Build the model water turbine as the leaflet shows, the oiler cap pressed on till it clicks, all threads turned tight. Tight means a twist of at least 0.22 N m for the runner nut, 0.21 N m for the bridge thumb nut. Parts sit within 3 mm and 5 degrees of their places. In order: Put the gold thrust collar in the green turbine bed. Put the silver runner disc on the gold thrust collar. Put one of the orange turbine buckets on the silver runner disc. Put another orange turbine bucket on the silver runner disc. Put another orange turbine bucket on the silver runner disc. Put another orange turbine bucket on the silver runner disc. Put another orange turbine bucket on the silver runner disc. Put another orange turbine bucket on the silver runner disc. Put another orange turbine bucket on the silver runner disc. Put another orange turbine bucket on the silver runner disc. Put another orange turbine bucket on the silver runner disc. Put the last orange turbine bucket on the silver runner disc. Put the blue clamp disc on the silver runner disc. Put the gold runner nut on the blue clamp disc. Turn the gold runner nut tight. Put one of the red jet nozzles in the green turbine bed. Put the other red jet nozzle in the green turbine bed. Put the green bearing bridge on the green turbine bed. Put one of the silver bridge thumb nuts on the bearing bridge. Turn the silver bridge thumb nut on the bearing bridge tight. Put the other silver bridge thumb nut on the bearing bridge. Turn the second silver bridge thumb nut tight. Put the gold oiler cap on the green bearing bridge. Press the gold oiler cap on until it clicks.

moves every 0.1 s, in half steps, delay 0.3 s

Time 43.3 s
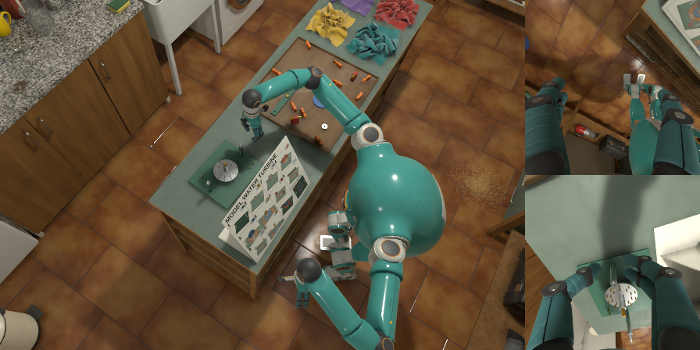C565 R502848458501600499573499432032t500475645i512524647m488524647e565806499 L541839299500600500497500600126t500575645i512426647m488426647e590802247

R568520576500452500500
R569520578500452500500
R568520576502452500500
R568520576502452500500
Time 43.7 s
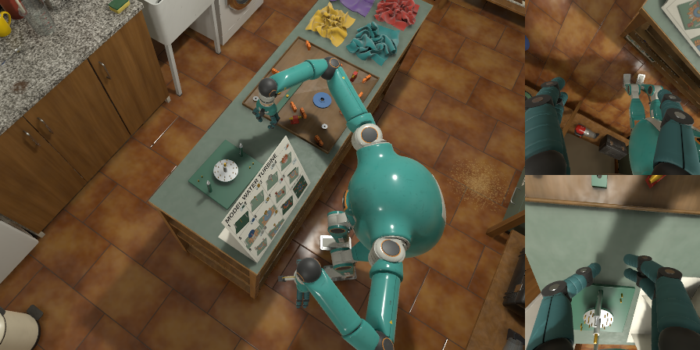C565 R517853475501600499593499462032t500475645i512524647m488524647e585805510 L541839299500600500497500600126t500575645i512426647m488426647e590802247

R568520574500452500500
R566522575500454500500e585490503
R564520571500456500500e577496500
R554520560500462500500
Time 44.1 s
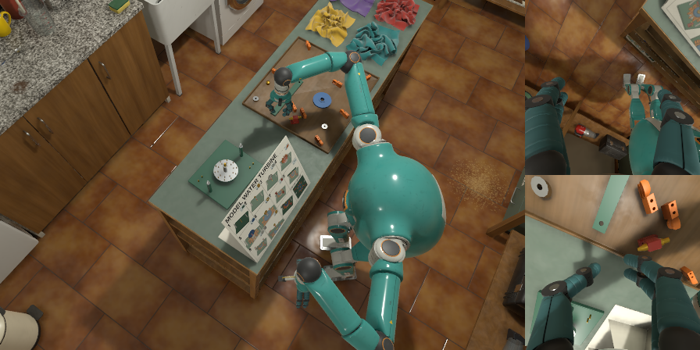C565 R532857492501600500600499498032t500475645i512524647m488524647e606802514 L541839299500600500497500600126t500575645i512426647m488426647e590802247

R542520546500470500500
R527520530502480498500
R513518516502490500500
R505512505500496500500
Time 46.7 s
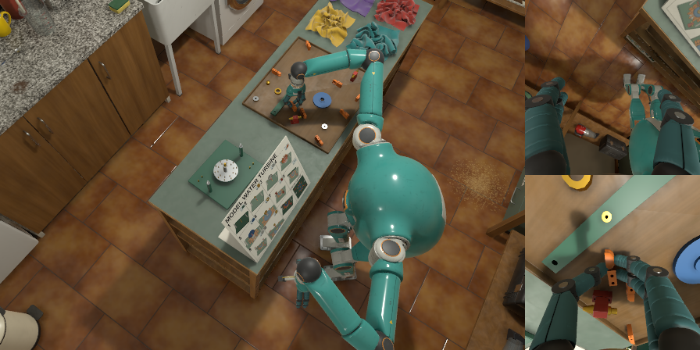C565 R547869510501600500594499535006t500486645i512509646m488511646e621800513 L541839299500600500497500600126t500575645i512426647m488426647e590802247

R434458437500512500500
R426470428500514500500
R424474427500514500500
R424476427498514500500
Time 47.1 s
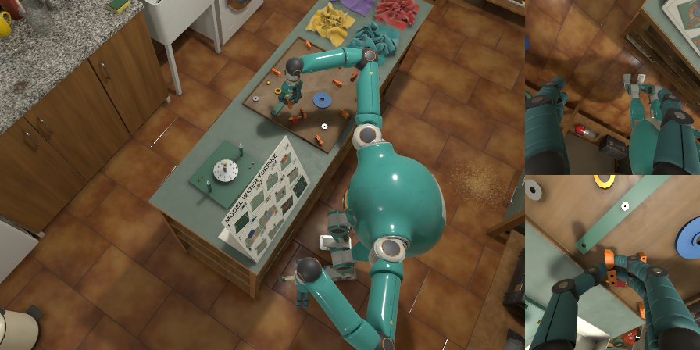C565 R537856500501600501596499528006t500486645i512509646m488511646e610801514 L541839299500600500497500600126t500575645i512426647m488426647e590802247

R426476426498514500500
R426476428500514500500e402506469
R424476427500514500500
R426476426500514500500
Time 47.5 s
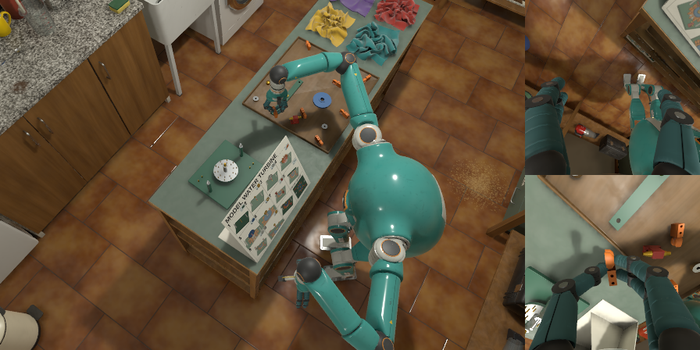C565 R520851483501600500598499517006t500486645i512509646m488511646e588805511 L541839299500600500497500600126t500575645i512426647m488426647e590802247

R426478426500514500500
R426476428500514502500
R426478428500514502500
R424480427500514500500
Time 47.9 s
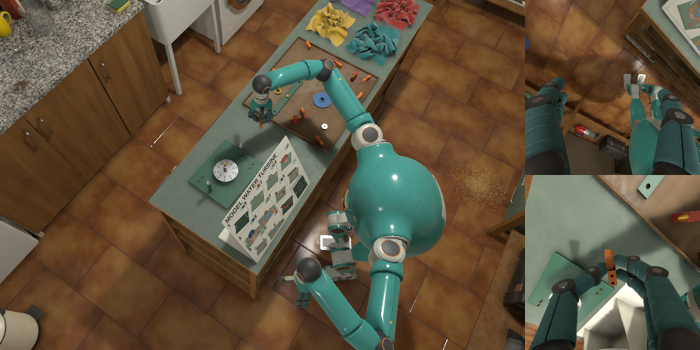C565 R504846467502600500600498507006t500486645i512509646m488511646e567805501 L541839299500600500497500600126t500575645i512426647m488426647e590802247

R424488427500514500500
R426502426500514502500
R429518430500512502500
R439544443500510502500
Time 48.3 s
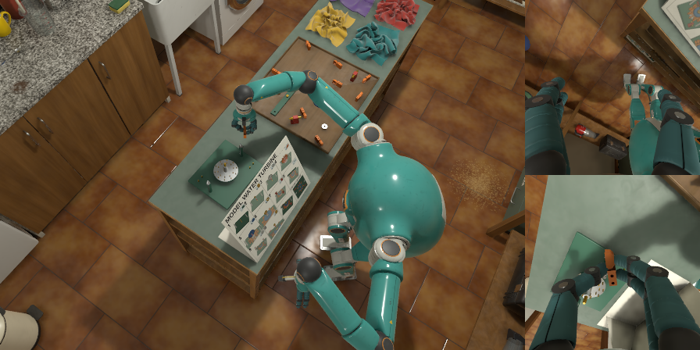C565 R487842451502600500600498496006t500486645i512509646m488511646e550805483 L541839299500600500497500600126t500575645i512426647m488426647e590802247

R453566457500508502500
R472572474
R486564488500502502500
R495546497
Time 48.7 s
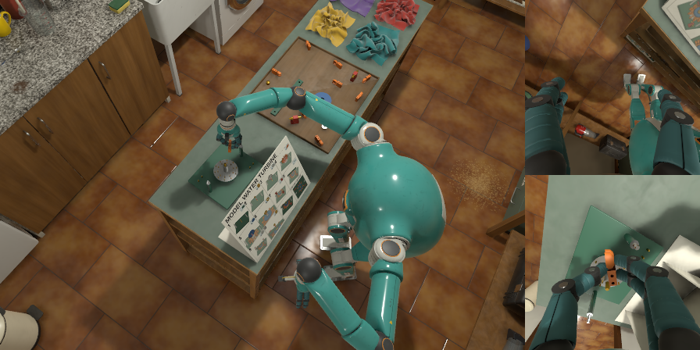C565 R474851438502600500599498488006t500486645i512509646m488511646e540808468 L541839298500600500497500600126t500575645i512426647m488426647e590802247

R500532500
R500516500
hold
hold
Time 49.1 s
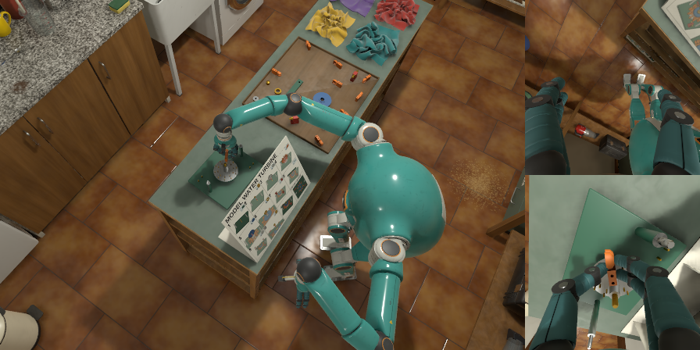C565 R472862436501600500599499487006t500486645i512509646m488511646e538813468 L541839299500600500497500600126t500575645i512426647m488426647e590802247

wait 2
R500506502500502498500
R498510502499502496500
R498514500
R500514500
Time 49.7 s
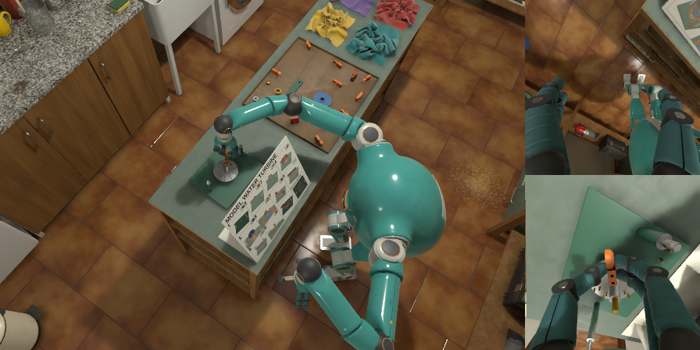C565 R472863437501600500599499486006t500486645i512509646m488511646e538814468 L541839299500600500497500600126t500575645i512426647m488426647e590802247

R502518500e501500504
R500518502
R500510500
hold
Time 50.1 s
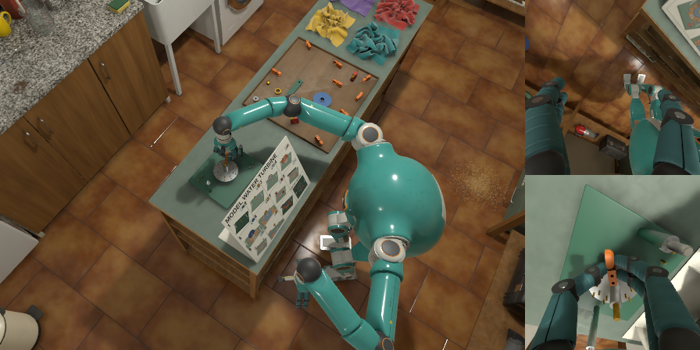C565 R472866437503600500599497486006t500486645i512509646m488511646e538815467 L541839299500600500497500600126t500575645i512426647m488426647e590802247

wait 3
Rt500508497i500493498m500494498
R498498500t500499500i500499500m500499500
Rt500498500i500501500m500501500
R500496500t500498500i500503500m500503500
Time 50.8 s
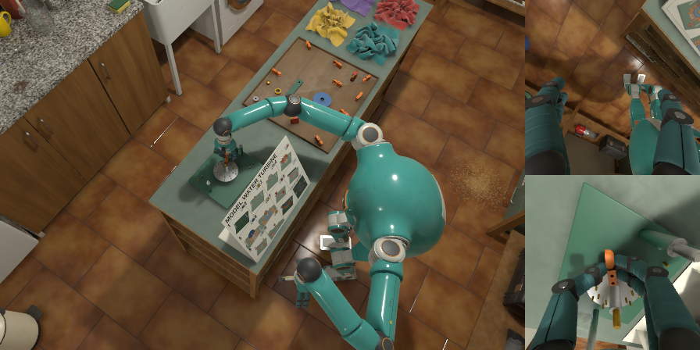C565 R472867437503600500599497486006t500486645i512509647m488511646e538815468 L541839299500600500497500600126t500575645i512426647m488426647e590802247

R500486500t500498500m500503500
R500476500
R500480500t500500499i500504500m500502500
Rt500501500m500502500
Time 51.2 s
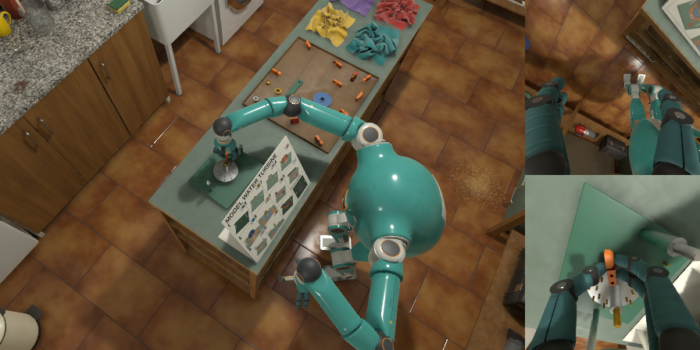C565 R472867437503600500599497486012t500483646i512511647m488513647e538814467 L541839299500600500497500600126t500575645i512426647m488426647e590802247

hold
hold
R502478500t500496500i500504500m500504500
R502450502t500492500i500509500m500509500
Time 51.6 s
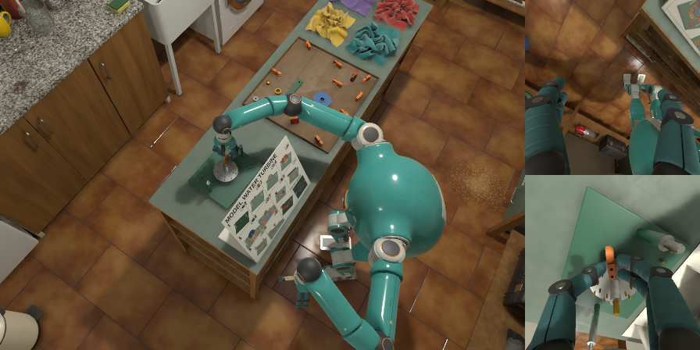C565 R472863437503600500599497486015t500483645i512515647m488515647e538813467 L541839299500600500497500600126t500575645i512426647m488426647e590802247

R509422507500498500500m500508500
R523412515500496500500t500495500
R548436535500492500500
R575472555500488500500
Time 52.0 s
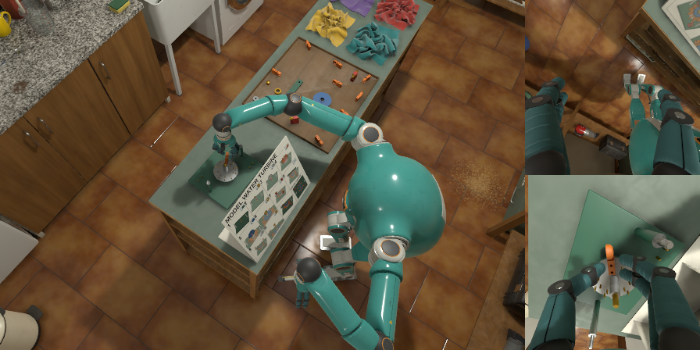C565 R472856437503600500599497486025t500478646i512521647m488521647e539809466 L541839299500600500497500600126t500575645i512426647m488426647e590802247

R587500565500486500500
R589512567500486498500
R591518565500484498500
R591520565500484500500
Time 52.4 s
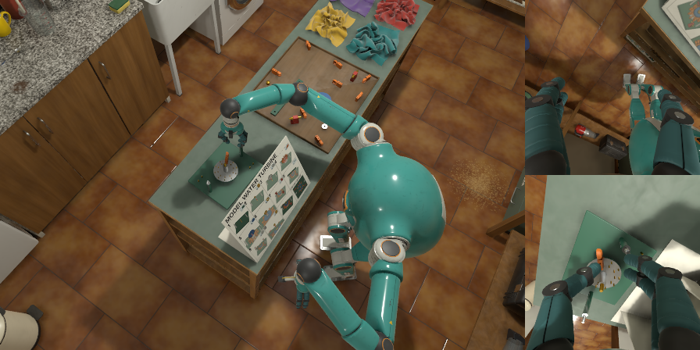C565 R484845446502600500600498493032t500475646i512524647m488524647e549805483 L541839298500600500497500600126t500575645i512426647m488426647e590802247

R591520565498484500500
R589520565498486498500
R589518565500486498500
R589518565500484498500
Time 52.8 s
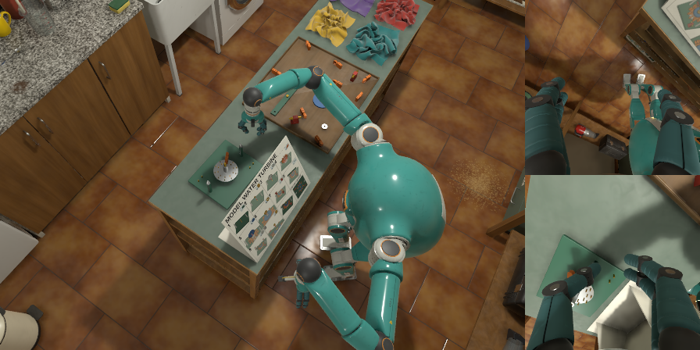C565 R504848460501600500600499505032t500475646i512524647m488524647e568806501 L541839298500600500497500600126t500575645i512426647m488426647e590802247

R591518565500484500500
R589518565500486500500
R589518567500486498500
R589518565500484498500e614484507
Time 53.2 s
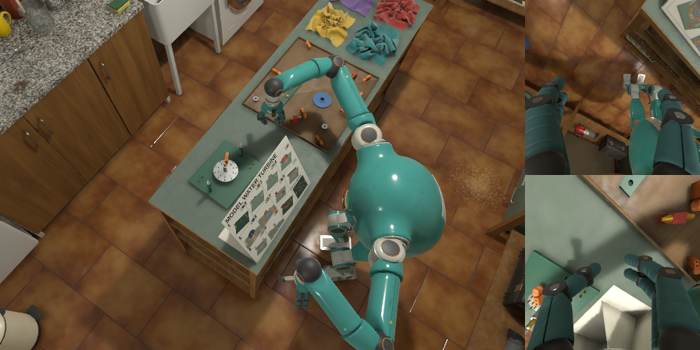C565 R524852475501600500599499516032t500475646i512524647m488524647e591804512 L541839299500600500497500600126t500575645i512426647m488426647e590802247

R587516564500484500500e613490499
R582516560500486500500
R571520552500490500500
R555524540500492500500
